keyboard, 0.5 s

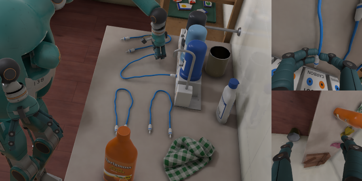R -206 1024 771, 32 90 -28, 94 -25 25, 126, tips 0 -75 146, 12 74 147, -12 74 147. L 224 1275 1488, 11 99 5, -31 -1 95, 4, tips 0 13 130, 12 -4 131, -12 -11 131. Camera 1309, 7 71 70, 100 -9 0

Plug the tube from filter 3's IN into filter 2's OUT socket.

L> d38 r10 w15 k1 e13 j1 x4
